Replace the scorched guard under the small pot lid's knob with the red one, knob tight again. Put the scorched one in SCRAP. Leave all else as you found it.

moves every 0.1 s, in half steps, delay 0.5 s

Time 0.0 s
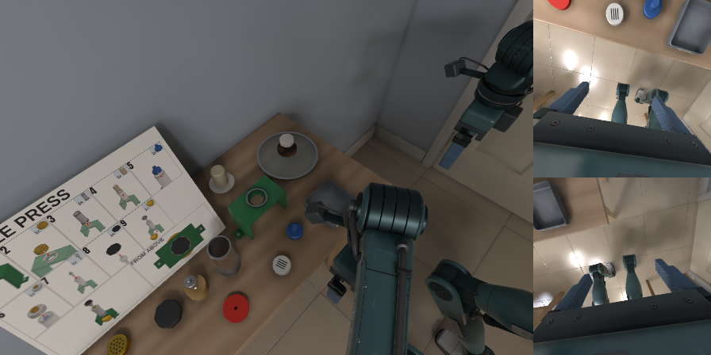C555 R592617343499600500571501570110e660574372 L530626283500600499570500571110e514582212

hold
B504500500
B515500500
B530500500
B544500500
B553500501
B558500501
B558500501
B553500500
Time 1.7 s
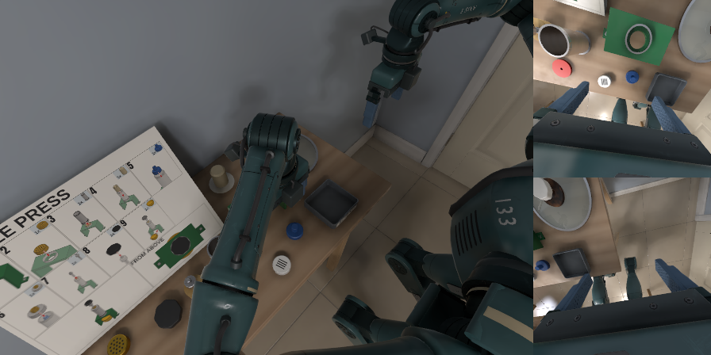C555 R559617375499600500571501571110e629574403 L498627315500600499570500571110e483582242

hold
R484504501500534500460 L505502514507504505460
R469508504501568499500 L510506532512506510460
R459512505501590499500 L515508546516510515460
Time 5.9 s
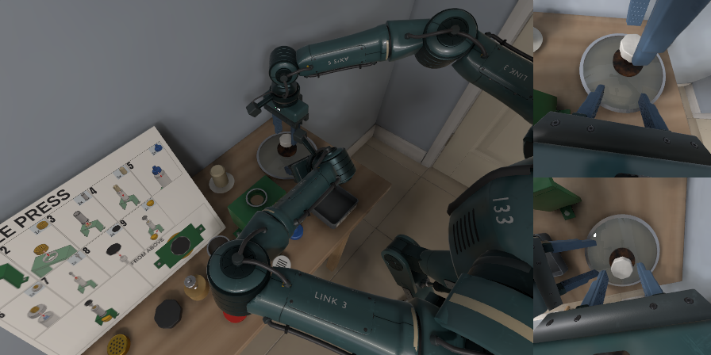C555 R504643381500600500430500571051e578577375 L511659367469574559588500547060e484601276

R499500501500500500460
R499500501500500500460
R499502501500500500460
R500502500500500500460
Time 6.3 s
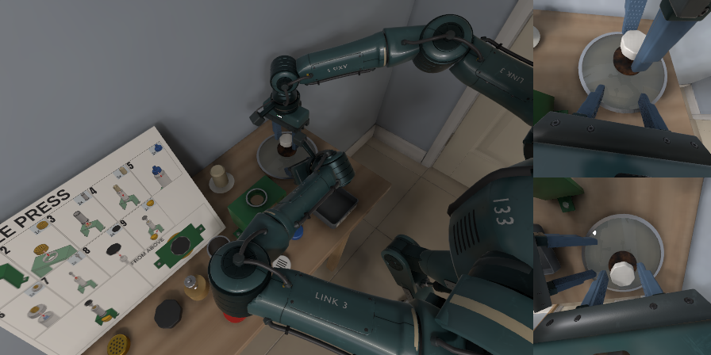C555 R504648381500600499425500566051e578579375 L511659367469573560588499547060e484601276

hold
hold
R500502500499492499500
R500502500499480499500
R499502501499462499500
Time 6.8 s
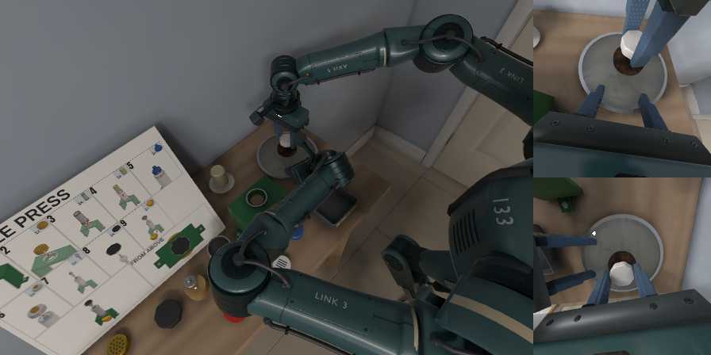C555 R504648381500600500425500566038e578579375 L511659367469573560588499547060e484601276

R500502500499442499500
R500502500499420499500
R500502500499400499500
R500502500499388499500
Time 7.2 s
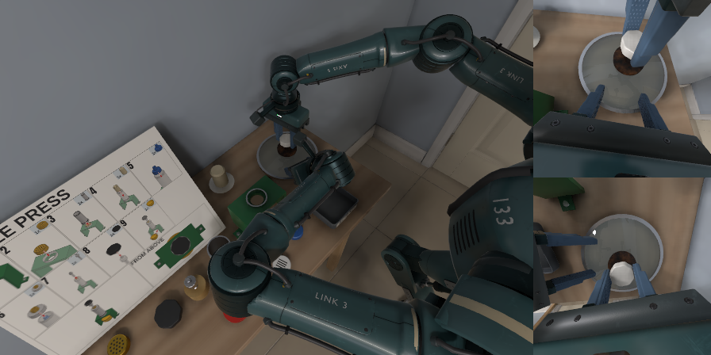C555 R504648381500600500422500563038e578580375 L511659367469573560588499547060e484601276

R500502500499384499500
R500502500499384499500
R499502501499386499500
R499502501500386500500e500502503
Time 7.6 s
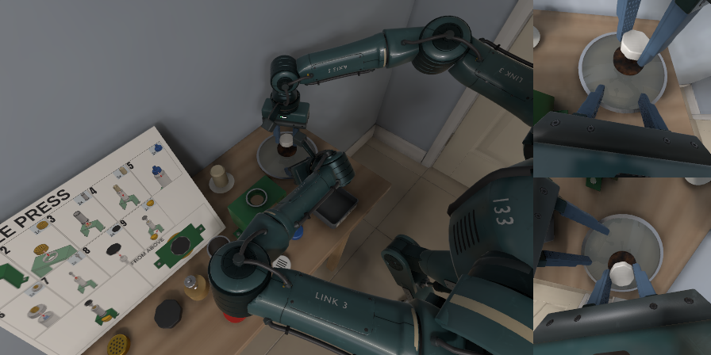C555 R504648381500600500402500518038e578581376 L511659367469573560588499547060e484601276

R499502501500386500500
R499502501500384500500
R499502501500384500500
R497502500500384500500
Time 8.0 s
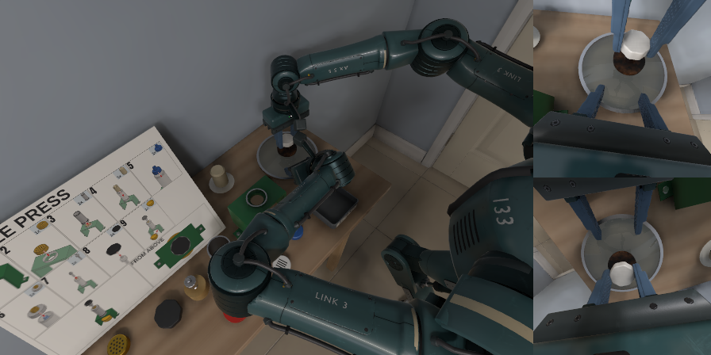C555 R504647381500600500422499437038e579583378 L511659367469573560588499547060e484601276

R497502500500384500500
R497502500500384500500
R497502500500384500500
R497502500500386500500
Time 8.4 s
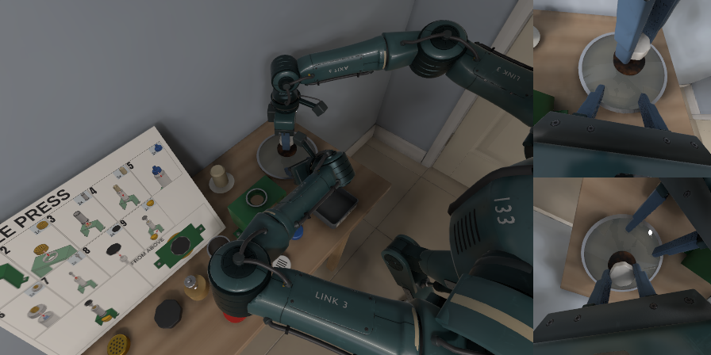C555 R504647381500600500497500400038e579584379 L511659367469573560588499547060e484601276

R497502500500384500500
R497502500500384500500
R497502500500384500500
R496502498499386499500
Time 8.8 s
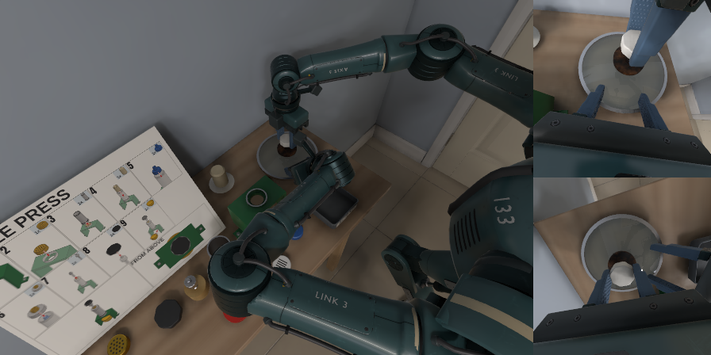C555 R504647381500600500574500432038e579587380 L511659367469573560588499547060e484601276

R496502498499386499500e497500494
R497502497500384500500
R499500499499384499500
R499500499499410499500
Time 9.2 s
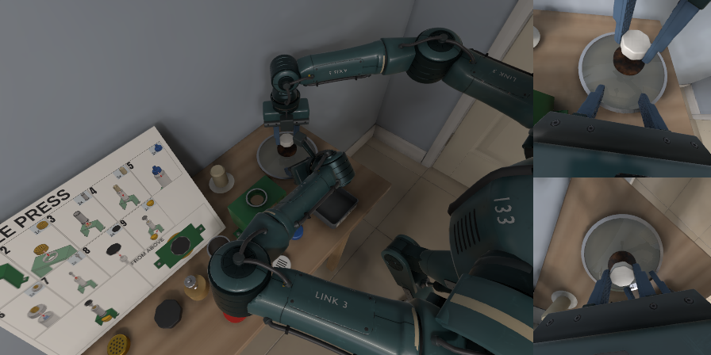C555 R504647381500600500599500512038e579589381 L511659367469573560588499547060e484601276

R499502499500456500500
hold
hold
R499502499499500499513
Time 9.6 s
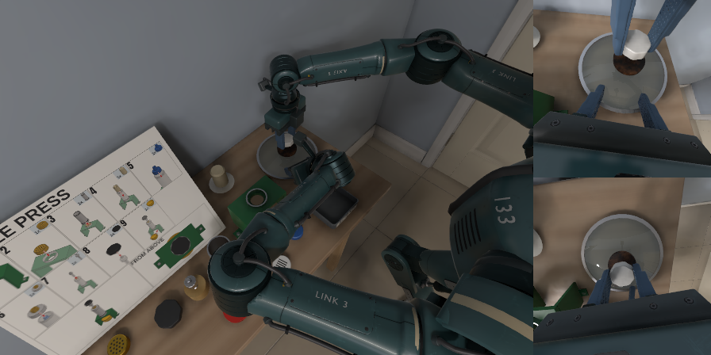C555 R504647381500600499556501583038e579589381 L511659367469573560588499547060e484600276

hold
hold
hold
R499500501500508500500
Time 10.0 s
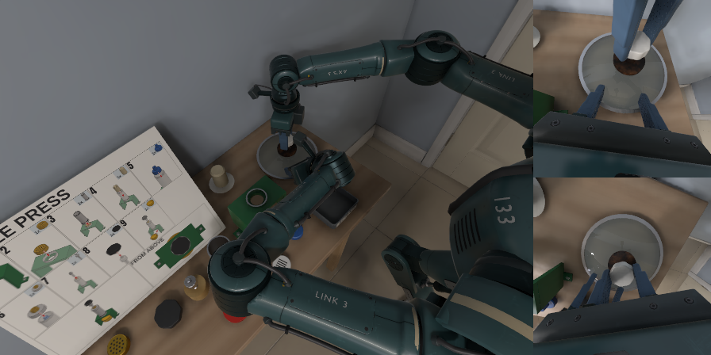C555 R504647381500600500528501596038e579590381 L511659367469573560588499547060e484600276

R499500501500548500500
R499502501500590500500
R499502501500608500500
R500502503500612500500
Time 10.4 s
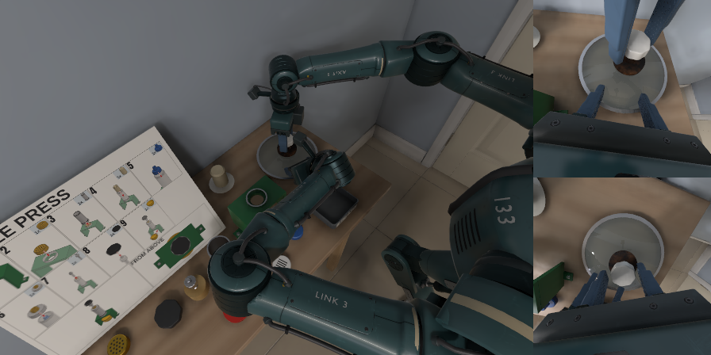C555 R504647381500600499528501596051e579590380 L511659367469573560588499547060e484601276

R500502503501612499500
R500502503501614499500
R499502501500614500500
R499502501500614500500e502488496
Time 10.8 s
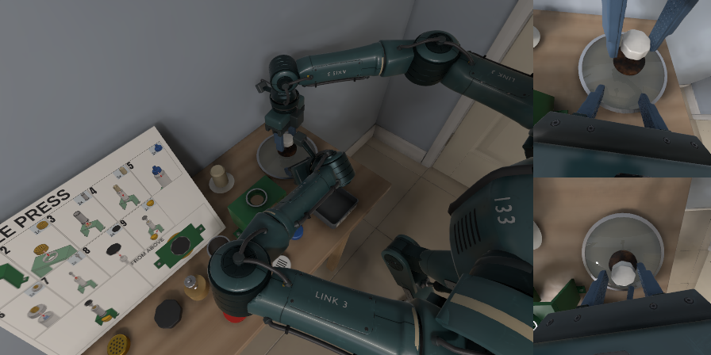C555 R504647381500600499567501574051e579590380 L511659367469573560588499547060e484601276

R499502501500614500500
R499502501500612500500
R501502501500612500500
R501502501500612500500
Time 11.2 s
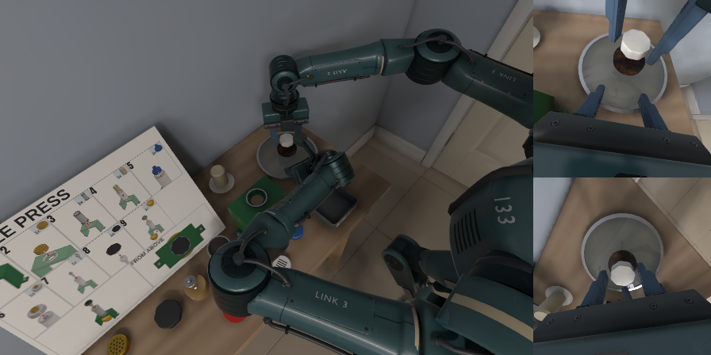C555 R504647381500600499600500500051e579589380 L511659367469573560588499547060e484601276

R499502501500612500500
R499502501500614500500
R499502501501614499500
R501502501500612500500e499486496
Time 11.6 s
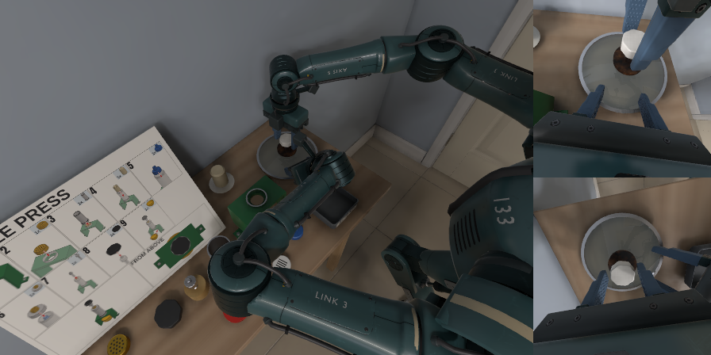C555 R504648381500600499566500425051e579587380 L511659367469573560588499547060e484601276

R501502501500612500500
R500502503500614500500
R499502501500614500500
R499502501500614500500
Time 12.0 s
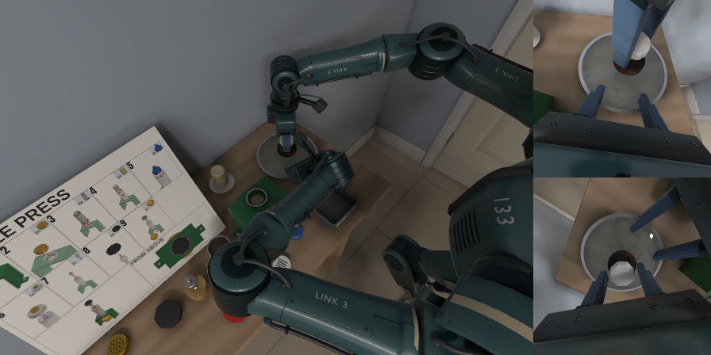C555 R504648381500600499487499401051e579586379 L511659367469573560588499547060e484601276

R499502501500612500500
R499502501499614499500
R501502501499612499500
R500502500501612499500
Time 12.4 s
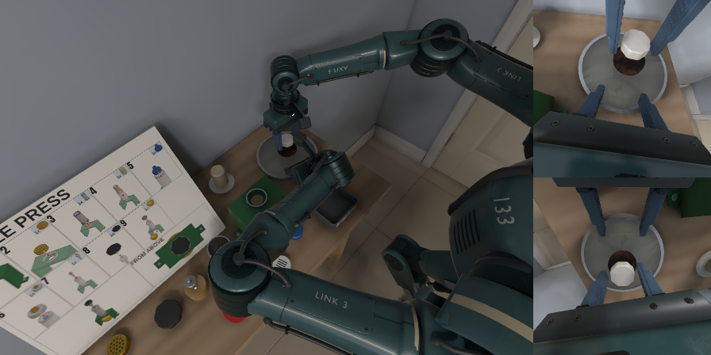C555 R504648381500600500417500444051e579583378 L511659367469573560588499547060e484601276

R500502503501612499500e496484487
R499502501500606500500
R499500501500566500500
R500502500500524500500
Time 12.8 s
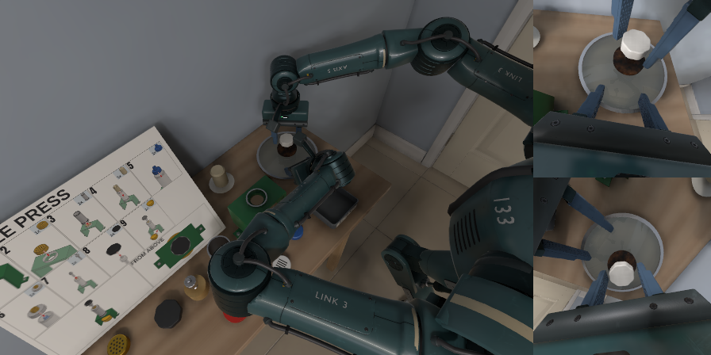C555 R504648381500600499403500525051e578582377 L511659367469573560588499547060e484601276

hold
hold
hold
hold
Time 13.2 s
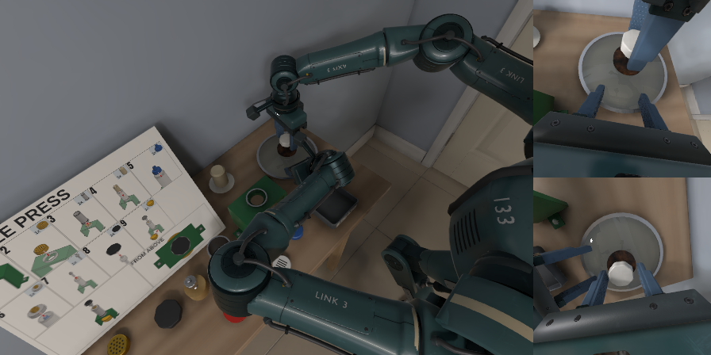C555 R504648381500600499448500586051e577579375 L511659367469573560588499547060e484601276

hold
R499504501
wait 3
R499502501499500499460
R499502501499500499460
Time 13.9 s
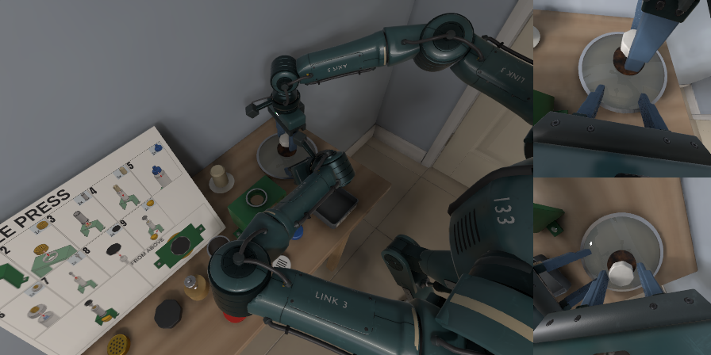C555 R504648381500600500452500588051e578579375 L511659367469573560588499547060e484601276

R499502501500500500460
R499500501500500500460
hold
hold
R500500503501476501500
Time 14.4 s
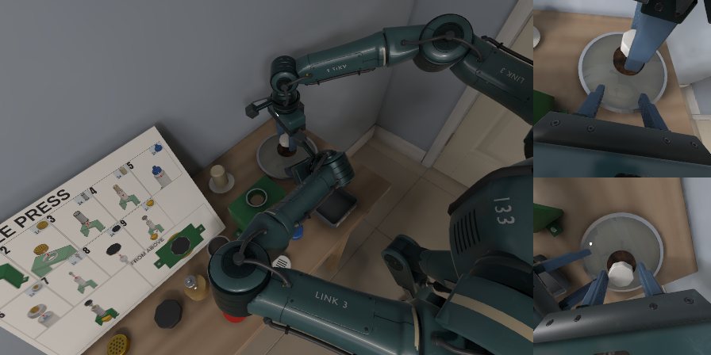C555 R504648381500600499452501588048e577579375 L511659367469573560588499547060e484601276

R498500504501430501500
R497500503499398501500
R497500503499388501500
R497500503499388501500
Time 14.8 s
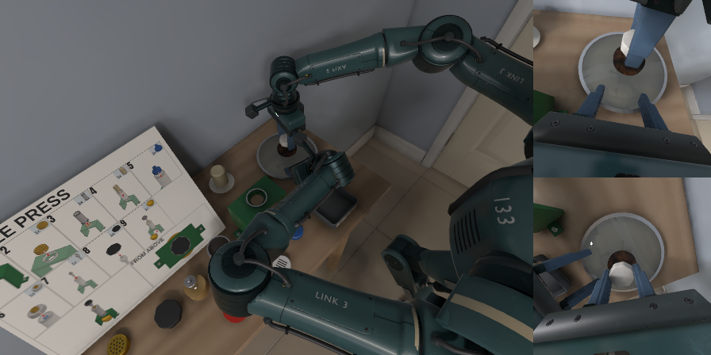C555 R504648381501600499452501588037e577579375 L511659367469573560588499547060e484601276

R497500503499388501500
R497500503499388501500
R497500503499388501500
R496500501499388501500
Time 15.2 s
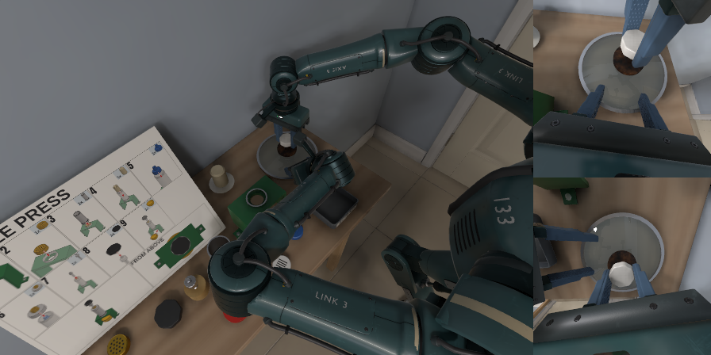C555 R504648381501600500413501550037e577581376 L511659367469573560588499547060e484601276

R496500501497388500500
R496500501497386500500
R497500500497386500500
R497500500499388501500e503500503
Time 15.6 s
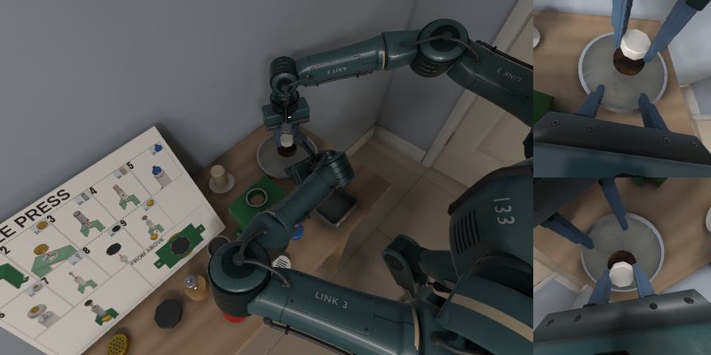C555 R504648381500600500405500468037e578583377 L511659367469573560588499547060e484601276

R497500500497388500500
R497500500497386500500
R497500500497386500500
R499500499499386499500
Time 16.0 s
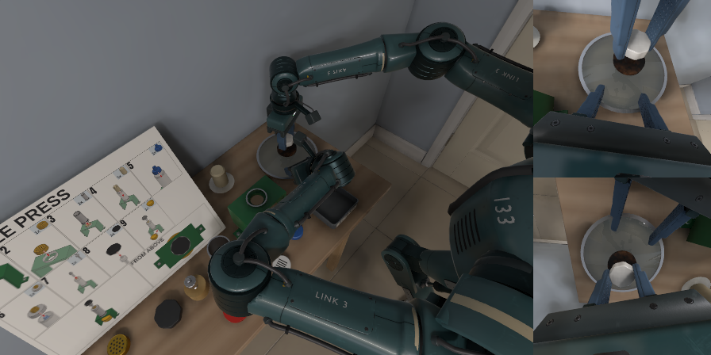C555 R504648381500600500461500408037e578585379 L511659367469573560588499547060e484601276

R499500499499388499500
R499500499499388499500
R499500499499386499500
R500500500499386499500
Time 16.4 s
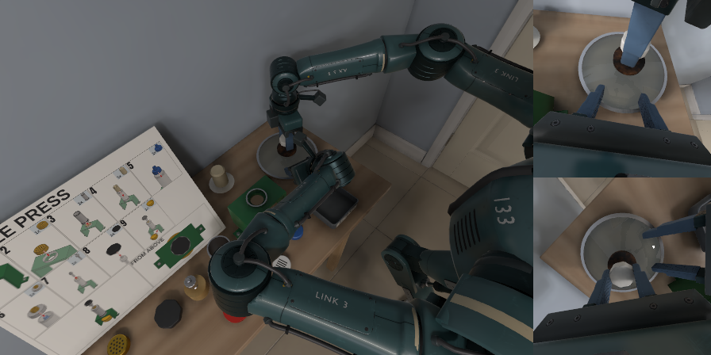C555 R504648381499600500543500410037e579586379 L511659367469573560588499547060e484601276

R500500500499388499500
R500500500499388499500
R500500500499388499500
R501500501499386499500
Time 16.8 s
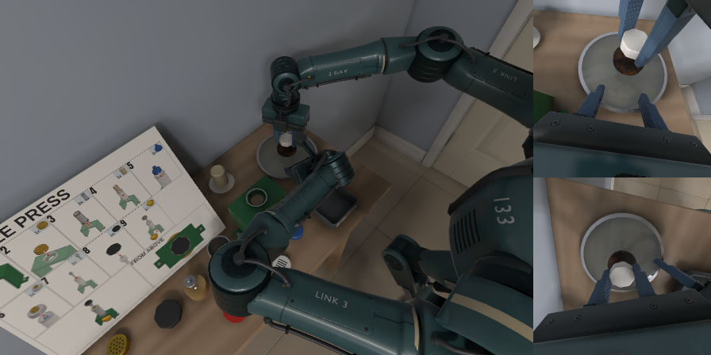C555 R504648381499600500596501471037e579588380 L511659367468573560588499547060e484601276

R501500501501386499500e499496499
R501500501501414499500
R501500501501458499500
hold
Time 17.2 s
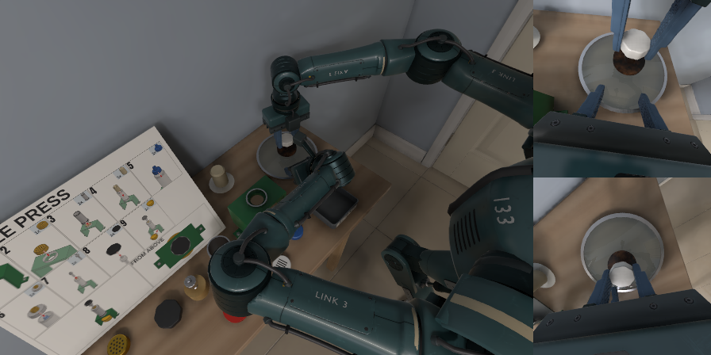C555 R504648381499600499585501553037e580590381 L511659367468573560588499547060e484601276

hold
R500500500501500499514
hold
hold
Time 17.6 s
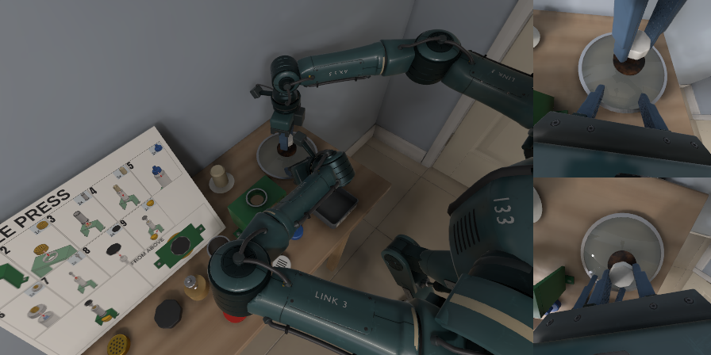C555 R504648381499600499531501595037e580590381 L511659367469573560588499547060e484601276

hold
R500502500500508500500
R499502501500548500500
R500502503500590500500
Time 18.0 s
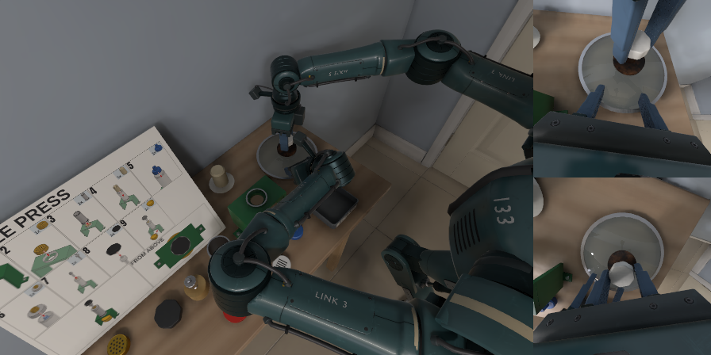C555 R504648381500600499529501596046e580590381 L511659367468573560588499547060e484601276

R499500501500610500500
R499500501500612500500
R499502501500612500500
R499502501499614501500
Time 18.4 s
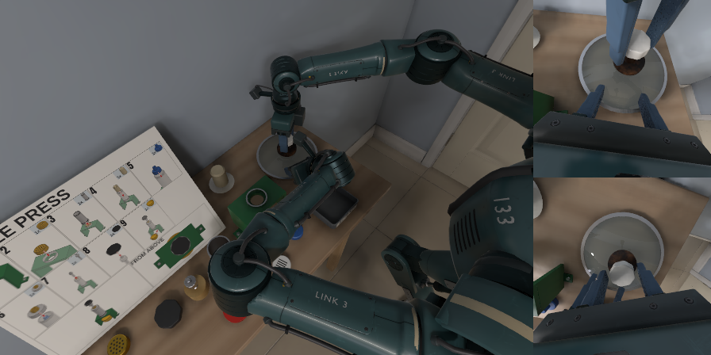C555 R505648381500600500535501594051e579590381 L511659367468573560588499547060e484601276

R499502501499614501500
R499502501500612500500
R499500501499612499500
R499500501499614499500e499486493
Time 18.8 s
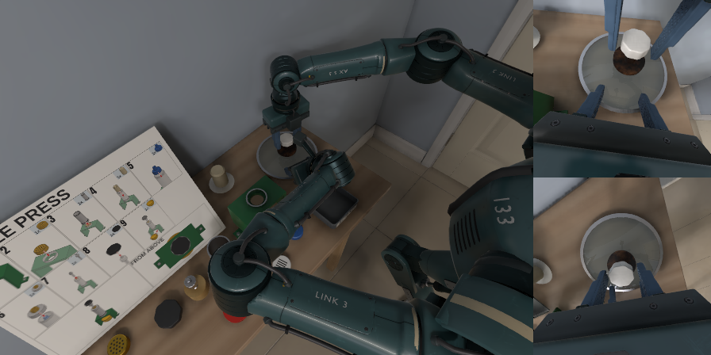C555 R504648381500600500592500540051e579589381 L511659367468573560588499547060e484601276

R499502501500614500500
R499500499500612500500
R500502500500612500500
R499502501501612499500
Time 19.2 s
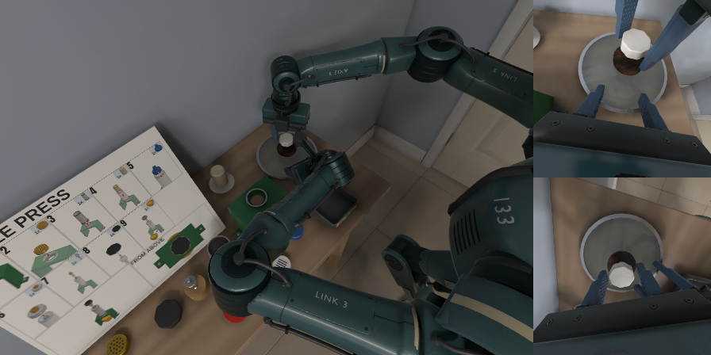C555 R504648381499600500591500458051e579588381 L511659367468573560588499547060e484601276

R499500501500612500500
R499500501500612500500
R499502501500614500500
R499502501500614500500
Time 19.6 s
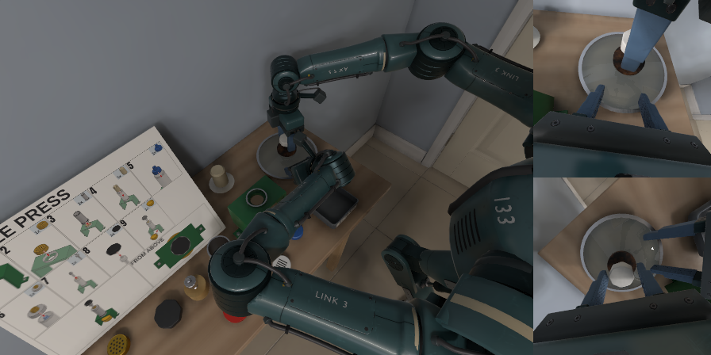C555 R504648381499600499528499404051e579586380 L511659367468573560588499547060e484601276

R499500501500612500500
R500500500500614500500
R500502500500614500500e498486491
R499502501499612499500
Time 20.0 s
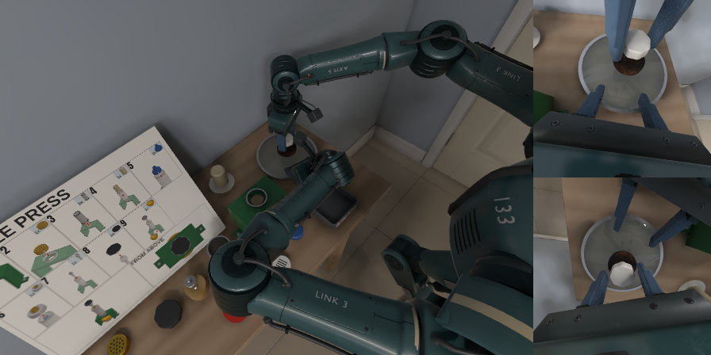C555 R504648381500600500447499415051e579584379 L511659367468573560588499547060e484601276

R499500501499612499500
R499500501500612500500
R499502501500614500500
R499502501500604500500
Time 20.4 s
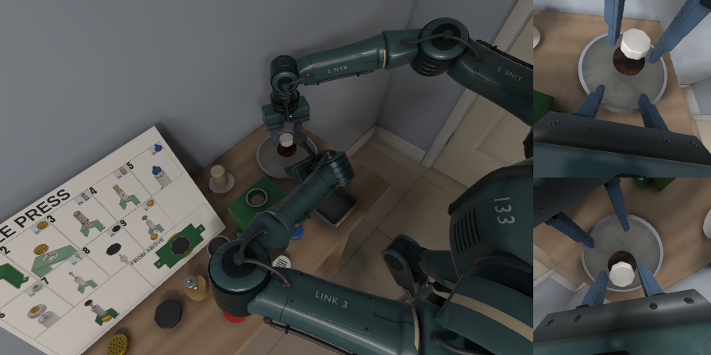C555 R504648381499600500401499484051e578583378 L511659367468573560588499547060e484601276

R499500501500564500500
R500500500500524500500
R500502500
hold
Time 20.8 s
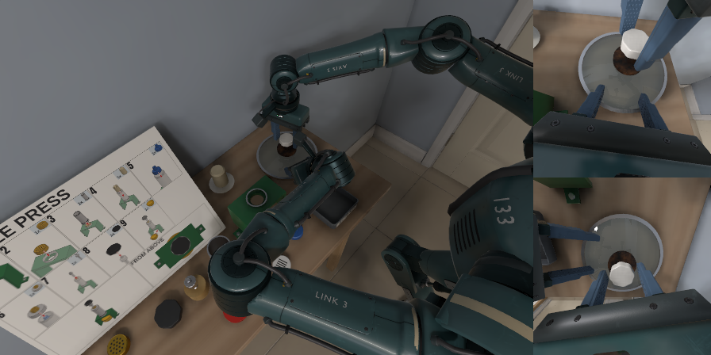C555 R504647381500600499423500563051e578580376 L511659367468573560588499547060e484601276

R499502501499498499460
R499502501499498499460
R500502500500500500460
R500502500500500500460
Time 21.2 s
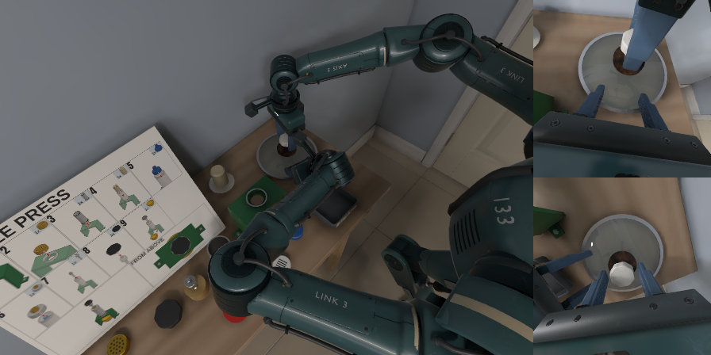C555 R504647381499600499454500589051e578579375 L511659367468573560588499547060e484601276

hold
hold
R499502501500492500500
R499502501500452500500
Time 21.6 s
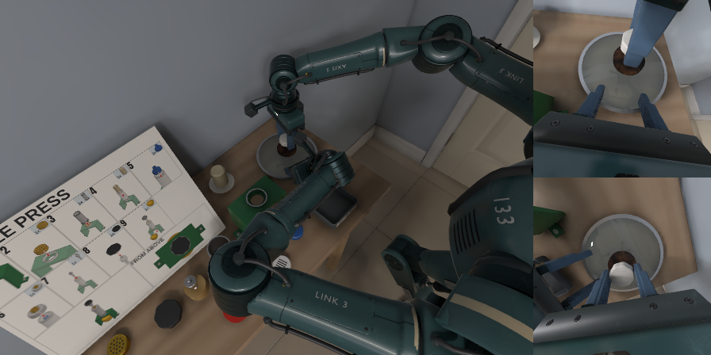C555 R504647381500600499453501588039e577580375 L511659367469573560588499547060e484601276

R499502501500410500500
R499502501500392500500
R499502501500388500500
R499502501500388500500e501502501
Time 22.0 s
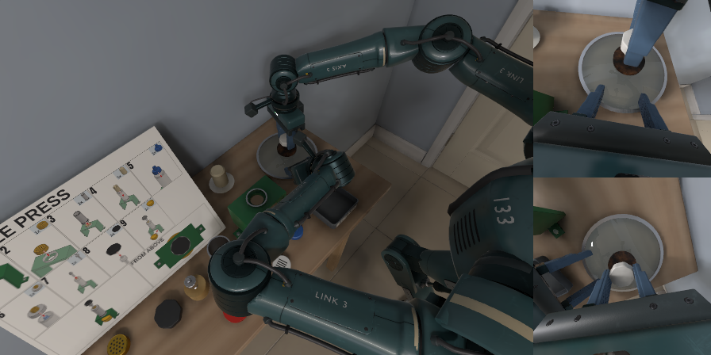C555 R504647381500600499453501588038e577579375 L511659367469573560588499547060e484601276

R499502501500386500500
R499502501500386500500
R499502501500386500500
R499502501500386500500
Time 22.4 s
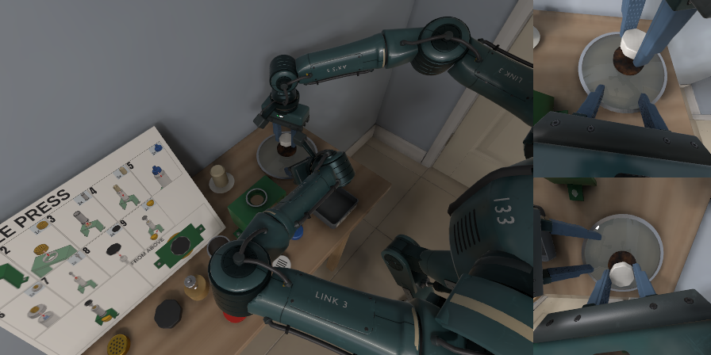C555 R504647381500600499409500541038e578581376 L511659367469573560588499547060e484601276

R499502501500386500500
R499502501499386501500
R499502501497386500500
R497502503499386499500
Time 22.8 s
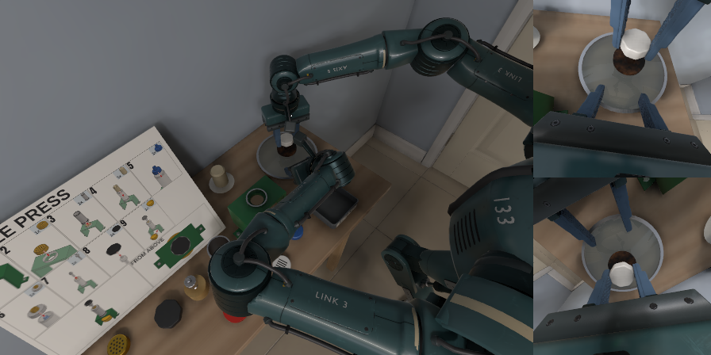C555 R504647381500600500409500459038e578582377 L511659367469573560588499547060e484601276

R497502503500388500500
R499502501499388501500
R499502501497386500500
R497502500499386499500
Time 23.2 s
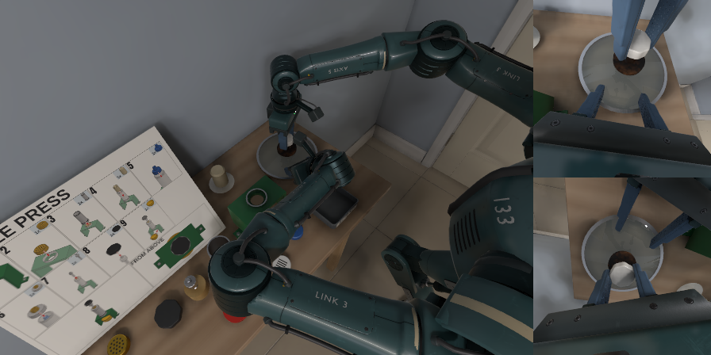C555 R504647381500600500471500404038e579584379 L511659367469573560588499547060e484601276

R497502500499388499500e500502497
R497502500499388499500
R497502500499386499500
R497502500499386499500
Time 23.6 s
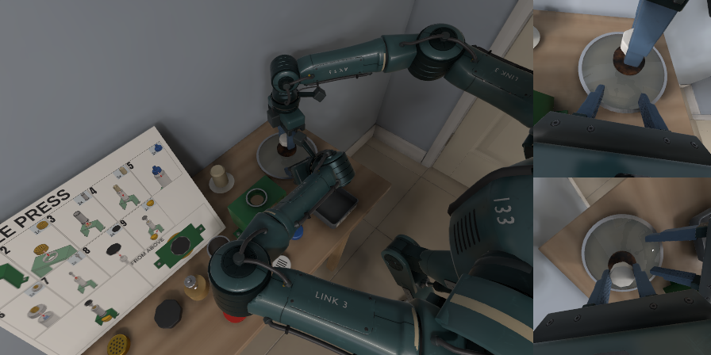C555 R504647381500600500552500415038e579586380 L511659367469573560588499547060e484601276

R499502501499386499500
R499502501499386499500
R499502501499386499500
R499502501499388499500
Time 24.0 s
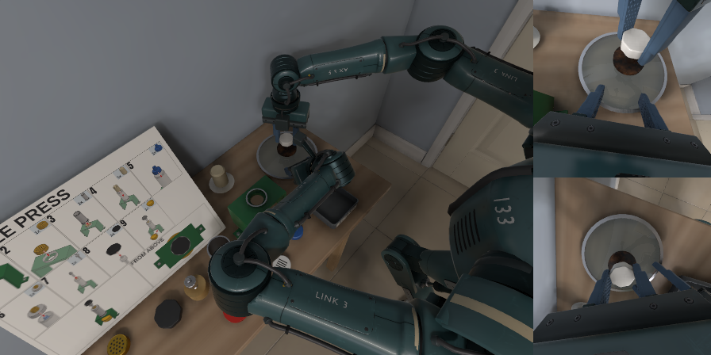C555 R504647381499600500598501482038e579587380 L511659367468573560588499547060e484601276

R499502501500396500500
R499502501500432500500
hold
hold
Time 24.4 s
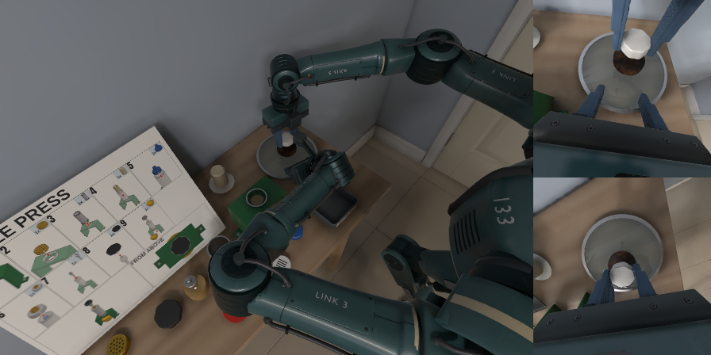C555 R504647381499600499578501563038e579589381 L511659367468573560588499547060e484601276

hold
R499502501500500500513
hold
hold
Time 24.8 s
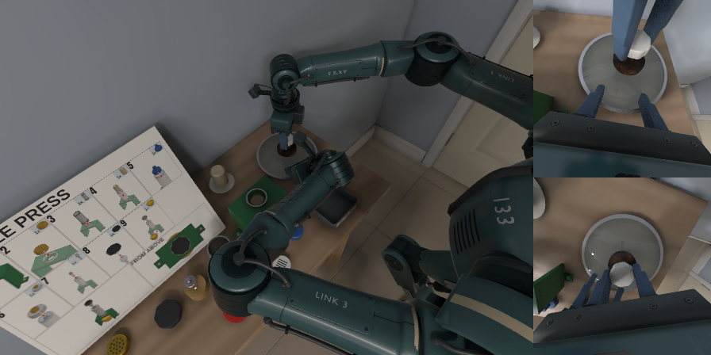C555 R504647381499600499528501596038e579591381 L511659367469573560588499547060e484601276

hold
R499500501499526499500
R499500501499570499500
R500502500501602499500
R500502500501612499500e503486497
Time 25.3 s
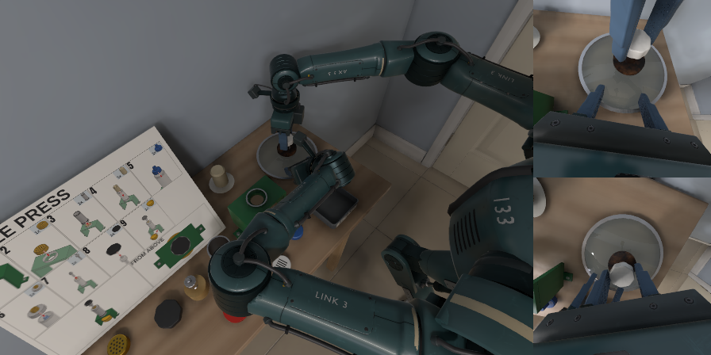C555 R504647381499600499528501596047e579591381 L511659367469573560588499547060e484601276

R500502500500612500500
R499500501500612500500
R499502501500612500500
R499502501500614500500
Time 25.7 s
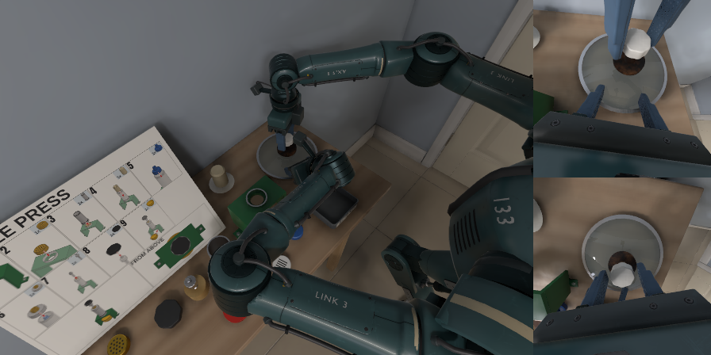C555 R504647382500600499550501587051e579591381 L511659367469573560588499547060e484601276

R500502500500614500500
R500500500500612500500
R499502501500612500500
R499502501500612500500
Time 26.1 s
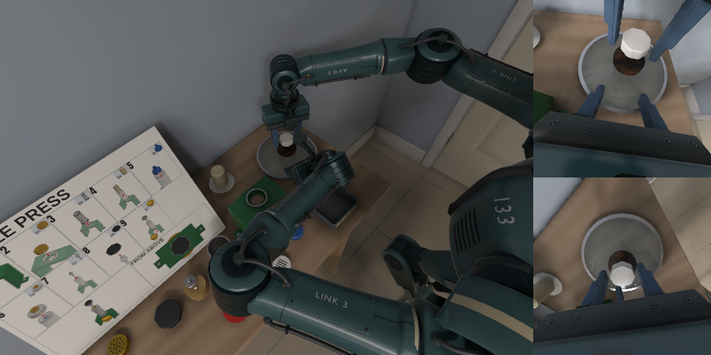C555 R504647381500600499598500521051e579588380 L511659367468573560588499547060e484601276

R500502500500614500500
R500502500500612500500e502486496
R499502501500614500500
R499500501500614500500
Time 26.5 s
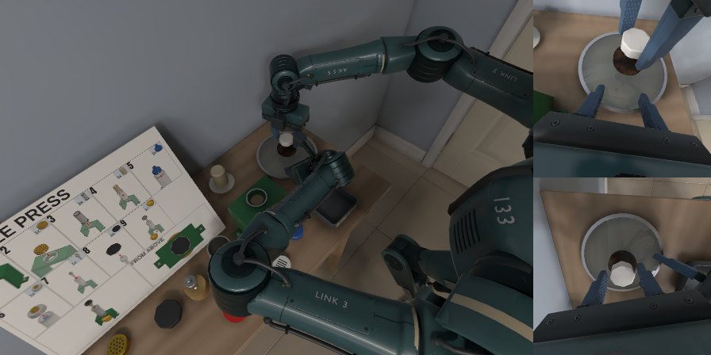C555 R504647381500600500580500440051e579587380 L511659367469573560588499547060e484601276

R501502501500612500500
R501502501500612500500
R499502501500612500500
R499500501499614499500
